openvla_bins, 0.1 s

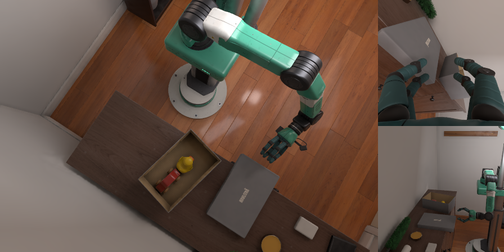R 339 131 1024, -69 72 9, -41 -29 -86, 54, tips 18 -35 147, 18 35 147, -18 35 147, -18 -34 147. Camera 1140, 0 -12 -99

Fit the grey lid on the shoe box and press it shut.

130 129 138 131 115 123 108 128 128 128 128 128 128 128 128 128 128 128 128
